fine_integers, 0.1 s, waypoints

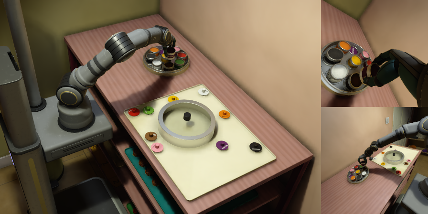R 584 160 128, 14 10 -99, 82 55 17, 41, tips 13 13 105, 18 65 105, 3 69 106. Base. Camera -244 -1098 1141, 40 62 -67, 86 -50 5
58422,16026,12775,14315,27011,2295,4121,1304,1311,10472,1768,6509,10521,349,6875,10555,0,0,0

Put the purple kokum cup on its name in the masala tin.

61005,22103,12769,13445,27491,2465,2663,1306,2062,10372,1713,6266,10525,404,6428,10455,65,72,-1
